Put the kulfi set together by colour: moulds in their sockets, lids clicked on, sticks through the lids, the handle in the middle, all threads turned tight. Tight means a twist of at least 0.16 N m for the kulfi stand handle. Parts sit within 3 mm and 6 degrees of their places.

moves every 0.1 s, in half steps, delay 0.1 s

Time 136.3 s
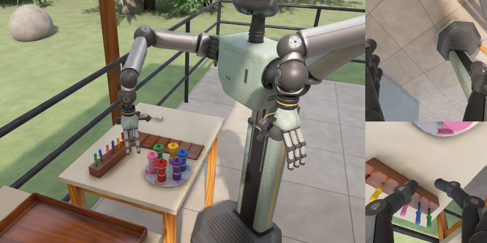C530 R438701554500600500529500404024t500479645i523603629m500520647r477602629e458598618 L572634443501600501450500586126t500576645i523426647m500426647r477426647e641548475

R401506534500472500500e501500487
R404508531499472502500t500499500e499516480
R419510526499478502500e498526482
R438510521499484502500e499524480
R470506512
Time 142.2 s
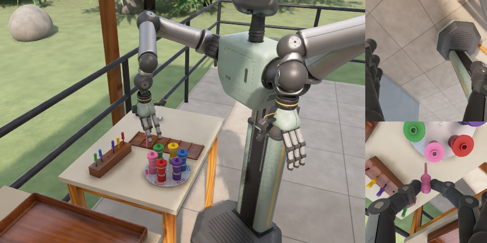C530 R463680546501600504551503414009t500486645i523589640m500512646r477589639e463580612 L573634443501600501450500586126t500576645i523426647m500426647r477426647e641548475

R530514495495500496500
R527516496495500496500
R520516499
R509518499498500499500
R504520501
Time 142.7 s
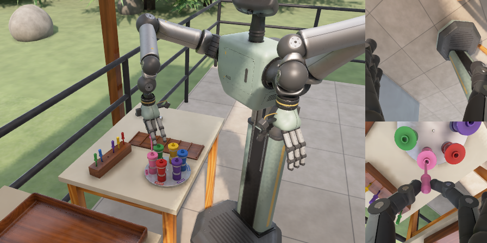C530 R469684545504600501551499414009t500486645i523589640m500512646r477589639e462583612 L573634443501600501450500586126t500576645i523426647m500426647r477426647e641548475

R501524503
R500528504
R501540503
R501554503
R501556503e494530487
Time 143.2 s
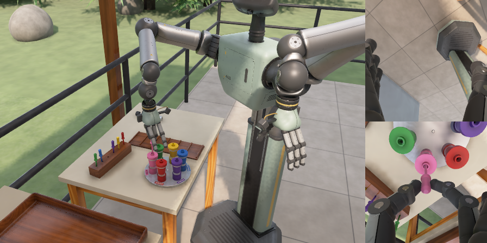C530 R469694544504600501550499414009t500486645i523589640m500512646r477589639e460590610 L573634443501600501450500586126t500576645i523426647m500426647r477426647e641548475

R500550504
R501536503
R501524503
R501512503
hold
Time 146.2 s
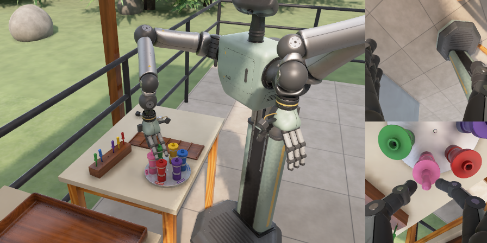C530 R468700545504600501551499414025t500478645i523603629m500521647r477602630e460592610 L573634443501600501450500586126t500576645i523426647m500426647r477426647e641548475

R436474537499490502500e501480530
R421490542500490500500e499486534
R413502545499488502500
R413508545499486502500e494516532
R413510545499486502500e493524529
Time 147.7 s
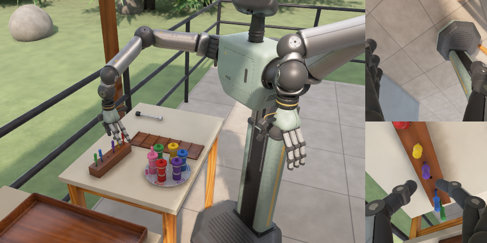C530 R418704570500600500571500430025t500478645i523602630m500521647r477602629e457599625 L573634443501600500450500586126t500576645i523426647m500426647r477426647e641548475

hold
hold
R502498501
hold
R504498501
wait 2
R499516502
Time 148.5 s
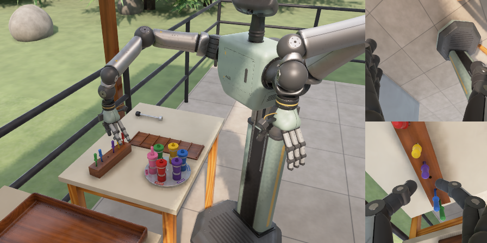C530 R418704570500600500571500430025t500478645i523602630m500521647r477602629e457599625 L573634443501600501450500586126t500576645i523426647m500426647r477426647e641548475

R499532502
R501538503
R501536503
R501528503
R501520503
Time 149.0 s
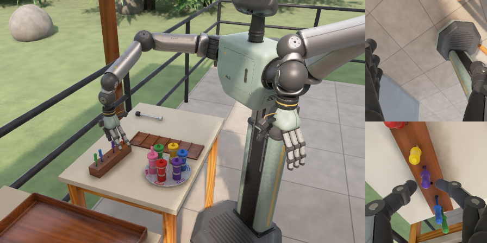C530 R418713570500600500571500430025t500478645i523602630m500521647r477602629e457605623 L572634443501600501450500586126t500576645i523426647m500426647r477426647e641548475

R502508501
hold
hold
hold
Rt500503500m500496500
Rt500505500m500494500
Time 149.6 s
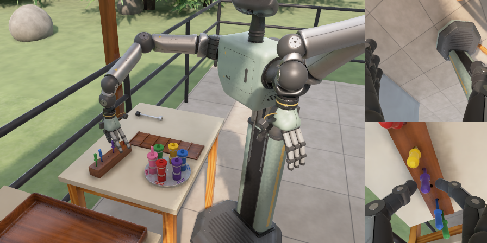C530 R418714570500600500571500430024t500478645i523602630m500520647r477602629e457606623 L573634443501600501450500586126t500576645i523426647m500426647r477426647e641548475

hold
Rt500505500m500494500
Rt500505500m500494500
Rt500505500m500495500
Rt500505500
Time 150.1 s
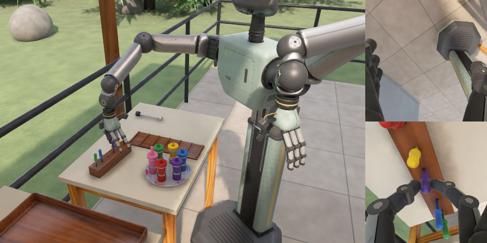C530 R418714570500600500571500430010t500485645i523602630m500513648r477602629e457606623 L573634443501600501450500586126t500576645i523426647m500426647r477426647e641548475

Rt500502499m500494497r500499501
Rt500502498i500497503m500492496r500495504
Rt500504498i500495504m500490496r500494505
R501484503i500495505m500492498r500494505
R501456503i500496504m500493498r500494504
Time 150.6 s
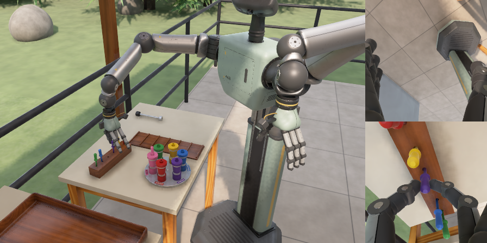C530 R418712570500600500571500430009t500485645i523598633m500511647r477596634e457605623 L572634443501600501450500586126t500576645i523426647m500426647r477426647e641548475

R505438504i500496503r500493505
R509436506
R526444506i500498502r500496503e505464515
R553446502i500497502
R578450494
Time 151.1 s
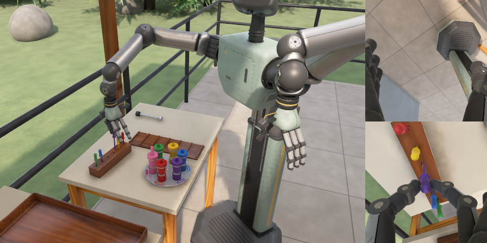C530 R426696570500600500571500430009t500485645i523592637m500511647r477589639e458595630 L572634443501600501450500586126t500576645i523426647m500426647r477426647e641548475

R593456487
R598462481
R600466475i500498501
R599472472e504480484
R599474468501500498500e504476474
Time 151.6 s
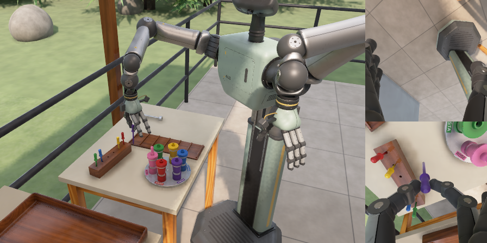C530 R453687563500600500571500430009t500485645i523589639m500511647r477589639e459590633 L572634443501600501450500586126t500576645i523426647m500426647r477426647e641548475

R601474467e507464460
R598476465e509462456
R599478462
R599480457
R594484451
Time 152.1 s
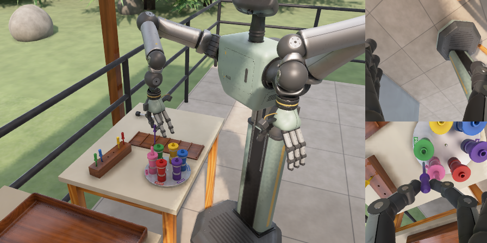C530 R477681553500600501571500430008t500485645i523589639m500511647r477589639e461582620 L573634443501600501450500586126t500576645i523426647m500426647r477426647e641548475

R586488446501500498500
R568492443e516492422
R538498446e514498437
R517502464499500497500e509502461
R506502485
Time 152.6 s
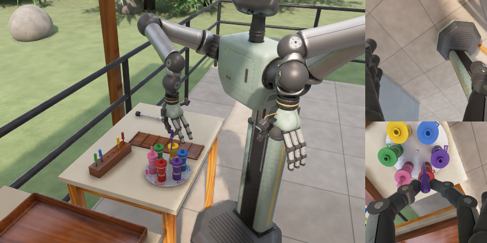C530 R492680539502600502571500430008t500485645i523589639m500511647r477589639e465581602 L573634442501600501450500586126t500576645i523426647m500426647r477426647e641548475

hold
R500498504
hold
hold
R513506490496500499500
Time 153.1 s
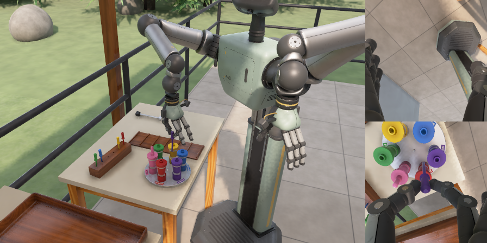C530 R492680539502600501571499430008t500485645i523589639m500511647r477589639e465581602 L573634443501600501450500586126t500576645i523426647m500426647r477426647e641548475

R521514478495500496500
R521516478495500496500
R517516485
R511518494496500499500
R506520500
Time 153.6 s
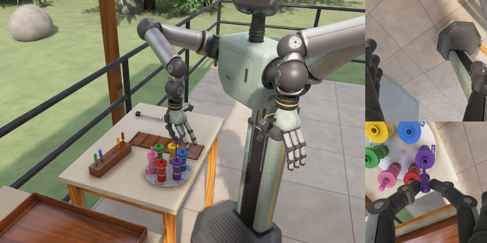C530 R497685534505600498571495430008t500485645i523589639m500511647r477589639e465585598 L573634443501600501450500586126t500576645i523426647m500426647r477426647e641548475

R500522504
R499526504
R501540503
R501554503
R501558503e497534486
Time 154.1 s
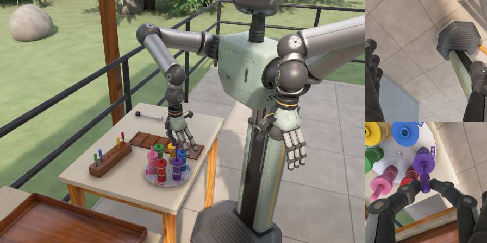C530 R497695534505600497571495430008t500485645i523589639m500511647r477589639e463592596 L573634443501600501450500586126t500576645i523426647m500426647r477426647e641548475

R501552503500500500500e500528485
R501538503
R500526504
hold
R501502503
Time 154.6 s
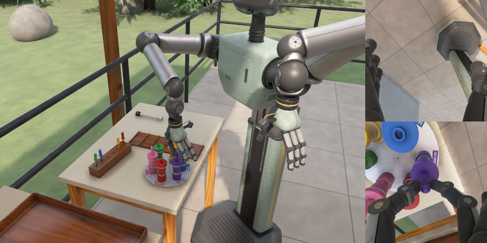C530 R497704534505600497571495430008t500485645i523589639m500511647r477589639e463597593 L573634443501600501450500586126t500576645i523426647m500426647r477426647e641548475

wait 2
Rt500504499m500495498
Rt500501500m500498500
Rt500499500m500501500
hold
Rt500499500m500501500
Rt500499500
Rt500496500m500503500
Rt500493500i500504497m500508500r500504497
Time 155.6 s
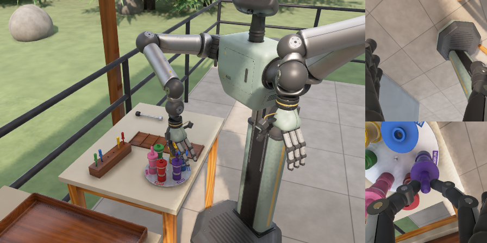C530 R497704534505600497571495430012t500483645i523589639m500513647r477589639e463597593 L573634443501600501450500586126t500576645i523426647m500426647r477426647e641548475

Ri500509494m500508499r500509494
Rt500496500i500510493r500510492
Rt500499500i500508494r500508494
Ri500504496m500501500r500504496
R500494504i500503497
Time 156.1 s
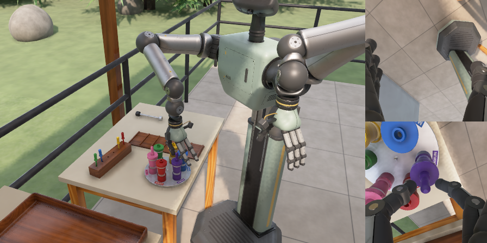C530 R497704534505600497571495430026t500477645i523600631m500521647r477599633e463597593 L573634443501600501450500586126t500576645i523426647m500426647r477426647e641548475

R498478506r500504496
R490460509i500503498r500504496
R467460530r500504496
R439470551i500503497
R423484564502500501500
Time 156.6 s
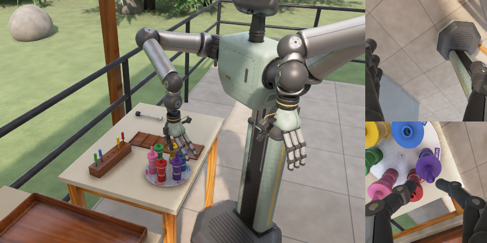C530 R492697538505600497571495430026t500477645i523601631m500521647r477598633e461592603 L573634442500600501450500586126t500576645i523426647m500426647r477426647e641548475

R417492568501500503500e490484575
R415498568501500503500r500506494
R415502568
R415506568501500503500r500504496
R417510568r500504496
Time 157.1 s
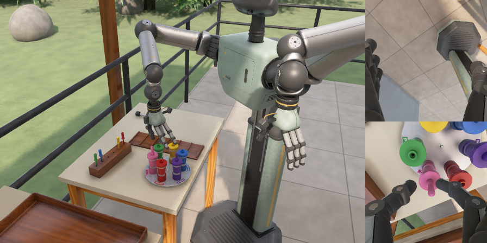C530 R468696556503600498571496430026t500477645i523602629m500521647r477599632e459591625 L573634443501600501450500586126t500576645i523426647m500426647r477426647e641548475

R416510570501500503500e502504555
R415510569r500504496e504500549
R415512568501500503500e504508545
R418514567e501528546
R417514568503502503500e502526539
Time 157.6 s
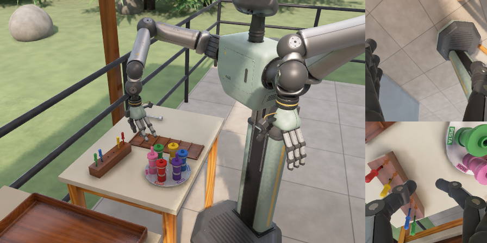C530 R445700574502600499572498430026t500477645i523603629m500521647r477598633e459594640 L573634443501600501450500586126t500576645i523426647m500426647r477426647e641548475

R418514567r500504496
R430514556
R450512540e500526517
R472506521
R494502509r500506494
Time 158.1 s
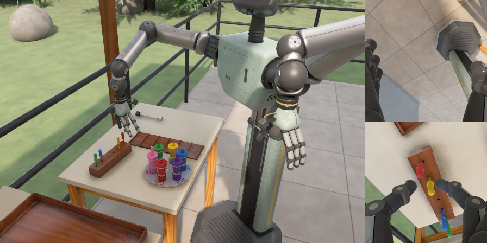C530 R425704589501600500571499429026t500477645i523603629m500521647r477598633e460600646 L572634443501600500450500586126t500576645i523426647m500426647r477426647e641548475

hold
Rr500504496
Rr500504496
R502498501
R502506501r500504496
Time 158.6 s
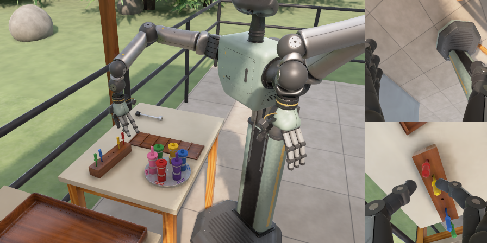C530 R426704589500600500571500429026t500477645i523603629m500521647r477598633e460599646 L573634443501600500450500586126t500576645i523426647m500426647r477426647e641548475

R505522504
R504534506
R502536505
R502532501r500504496
R502524501
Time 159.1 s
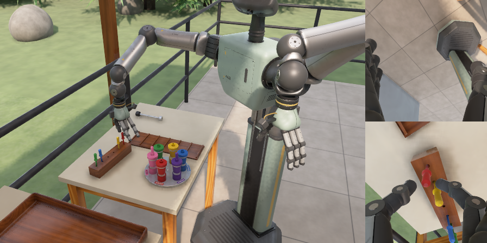C530 R426713589500600500571500429026t500477645i523603629m500521647r477598633e459604645 L572634443501600500450500586126t500576645i523426647m500426647r477426647e641548475

R504514501
hold
Rr500504496
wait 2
Rt500504500m500496500r500505496
Rt500506500m500495500
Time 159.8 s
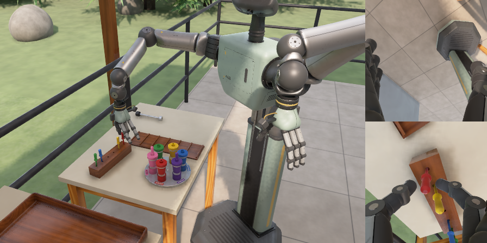C530 R426714589500600500571500429025t500478645i523603629m500521647r477598633e459605645 L572634443501600500450500586126t500576645i523426647m500426647r477426647e641548475

Rm500495500
Rt500506500m500495500
Rt500506500m500495500
Rt500506500m500495500
Rt500502499m500498499
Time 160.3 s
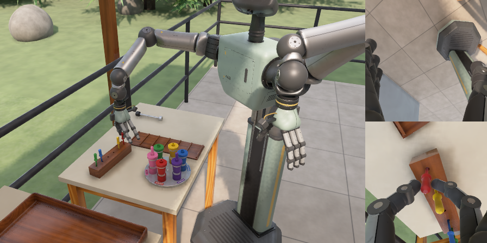C530 R426714589500600500571500429010t500486645i523603629m500514647r477602630e459605645 L572634443501600500450500586126t500576645i523426647m500426647r477426647e641548475

Rt500503498i500497503m500494497r500499501
R502482501i500494505r500497503
R502454501t500504499i500494505m500493498r500496504
R501438498i500494505r500495504
R500438494t500504499i500494505
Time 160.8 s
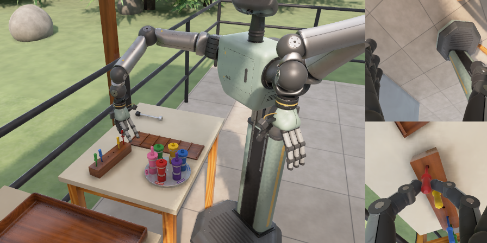C530 R426706589500600500571500429009t500486645i523597634m500513646r477597634e460601647 L572634443501600500450500586126t500576645i523426647m500426647r477426647e641548475

R508442475m500494498
R521444446502500501500i500499501e496468462
R536450424e493468441
R549454414504500501500
R558460413
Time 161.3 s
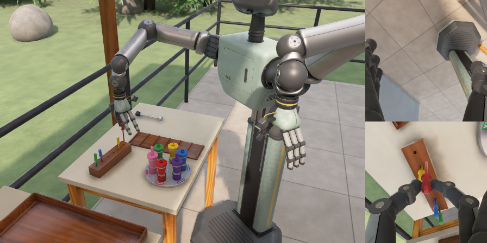C530 R431693576500600501571501429009t500486645i523594637m500513647r477593637e459593637 L572634443501600500450500586126t500576645i523426647m500426647r477426647e641548475

R563468415501500503500e497482430
R566472419e505466422
R569474418e510462420
R570474420502500501500e512472421
R576476422e518470417
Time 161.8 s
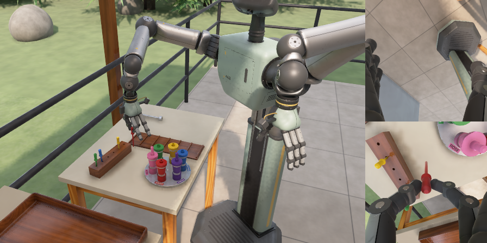C530 R449685552498600502571503429009t500486645i523594637m500513647r477593637e460586617 L573634443501600500450500586126t500576645i523426647m500426647r477426647e641548475

R581478426502500501500e523470421
R584482439e522482429
R583486458
R568490486499500502500
R545496505e510488487
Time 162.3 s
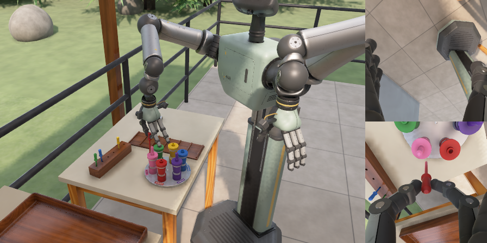C530 R473680536497600504571506430009t500486645i523594637m500513647r477593637e465581601 L573634442501600501450500586126t500576645i523426647m500426647r477426647e641548475

R519498507
hold
hold
hold
hold
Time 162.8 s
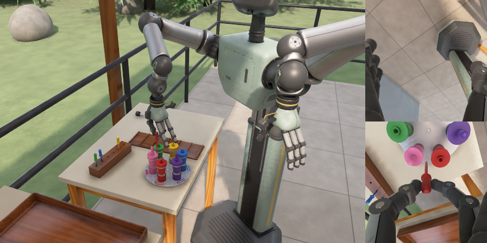C530 R475680536497600504571505430009t500486645i523594637m500513647r477593637e466579601 L573634443501600501450500586126t500576645i523426647m500426647r477426647e641548475

hold
hold
hold
hold
R512506492497500497500
R523514479493500495500
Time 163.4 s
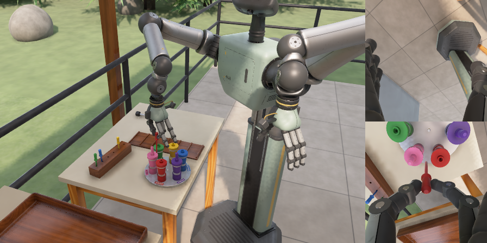C530 R476681536498600503571504430009t500486645i523594637m500513647r477593637e466580600 L573634443501600501450500586126t500576645i523426647m500426647r477426647e641548475

R523516479493500495500
R519516486493500495500
R511516494
R504518500
R501522503
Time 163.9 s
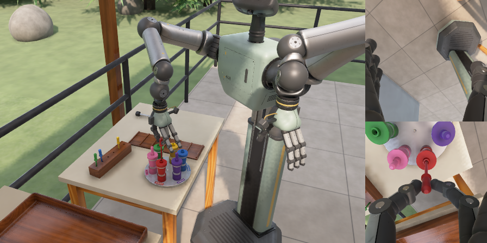C530 R480686531501600499571499429009t500486645i523594637m500513647r477593637e465584599 L573634443501600501450500586126t500576645i523426647m500426647r477426647e641548475

R501528503
R501540503
R501552503e498528484
R500558504
R501552503
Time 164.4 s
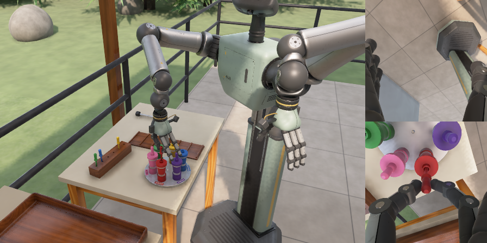C530 R480700531501600499571499429009t500486645i523594637m500513647r477593637e464591596 L573634443501600501450500586126t500576645i523426647m500426647r477426647e641548475

R500540504
R501524503
R501510503
R501502503
hold
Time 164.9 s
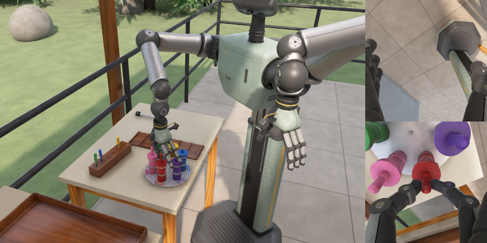C530 R480705531501600499571499429009t500486645i523594637m500513647r477592638e463595594 L573634443501600501450500586126t500576645i523426647m500426647r477426647e641548475

hold
Rt500502499m500497499r500501499
Rt500499500m500499500r500501500
Rm500501500r500501500
Rt500499500
Rt500499500m500501500
Rt500498500m500502500
Rt500495500m500505500r500501499
Rt500493500i500504496m500506500r500506495
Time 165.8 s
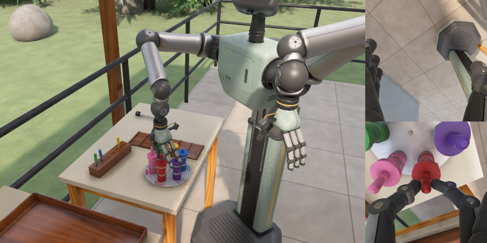C530 R480705531501600499571499429015t500483645i523594637m500516647r477592638e463595594 L573634443501600501450500586126t500576645i523426647m500426647r477426647e641548475

Ri500505496r500508493
Ri500507494
Ri500507494r500506495
Ri500504497r500504497
R499488504i500504496
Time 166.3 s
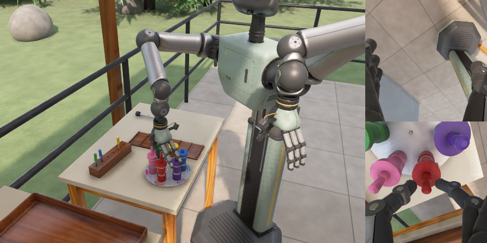C530 R480705531501600499571499429025t500477645i523599632m500520647r477595636e463595594 L573634443501600501450500586126t500576645i523426647m500426647r477426647e641548475

R494466504499498502500r500504497
R474456507499496502500r500504496
R440464511497494501500r500504496
R412476517497492503500e494482532
R398490518497490503500r500502498e495490524
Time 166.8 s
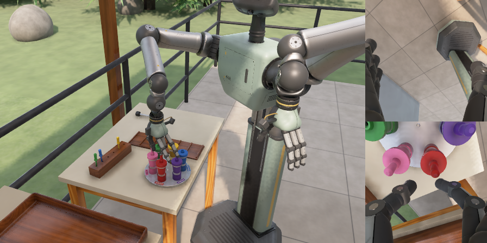C530 R468696533499600498574499433025t500477645i523602629m500521647r477597634e462590601 L573634443500600501450500586126t500576645i523426647m500426647r477426647e641548475

R394498518497490503500e495500519
R391504519497490503500e495504519
R394506518496490505500
R394508518496488505500e492524510
R394512518496488505500e490536509
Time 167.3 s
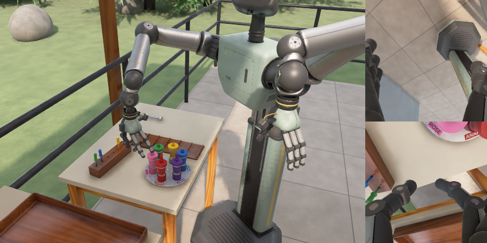C530 R441697537497600495580499440026t500477645i523602629m500521647r477596635e460592606 L573634443501600501450500586126t500576645i523426647m500426647r477426647e641548475

R396514519496490505500
R394514518497490503500e496540488
R394516518497490503500e499546476
R407518517497490503500e502550468
R424514513496492505500e507544466
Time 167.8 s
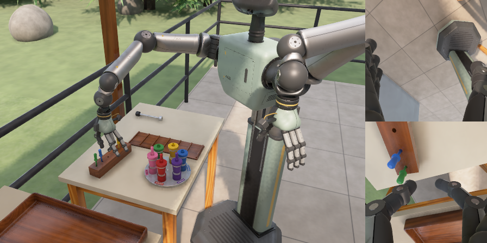C530 R412702541495599491586499448026t500477645i523602629m500521647r477596635e460603602 L572634443501600500450500586126t500576645i523426647m500426647r477426647e641548475

R450510508
R479502505
R499498504
hold
hold
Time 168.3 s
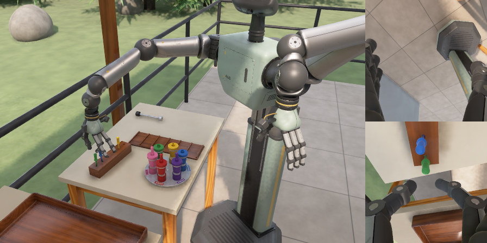C530 R402704543494599489587500450026t500477645i523602629m500521647r477596635e460606599 L573634443501600501450500586126t500576645i523426647m500426647r477426647e641548475

hold
R502516505
R506532507
R506538507
R502536505
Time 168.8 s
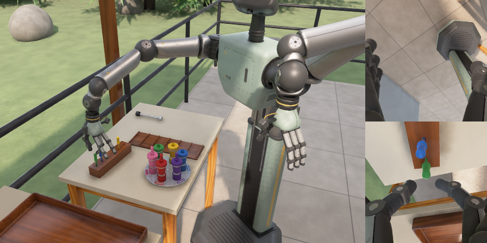C530 R403708543494599489587500450026t500477645i523602629m500521647r477596635e460610599 L573634443501600501450500586126t500576645i523426647m500426647r477426647e641548475

R502528505
R501520503
hold
R503502503
hold
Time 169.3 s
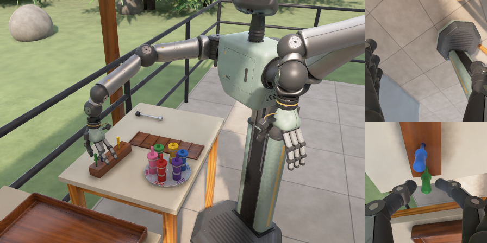C530 R403714543494599489587500450026t500477645i523602629m500521647r477596635e461613598 L573634443501600501450500586126t500576645i523426647m500426647r477426647e641548475

hold
Rt500503500m500497500r500507494
R501498503t500506500m500494500
hold
Rt500506500m500494500
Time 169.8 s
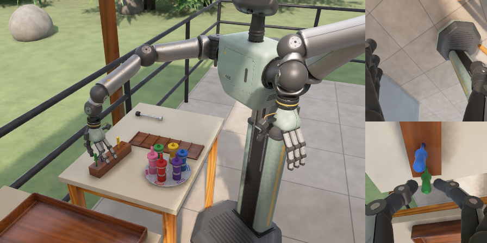C530 R403714543494599489587500450016t500482645i523602629m500515647r477600631e461613598 L573634443501600501450500586126t500576645i523426647m500426647r477426647e641548475

Rt500506500m500494500
Rt500506500m500495500
Rt500502499m500496498
Rt500503498i500497503m500493497r500499500
R501494503i500495504r500497502
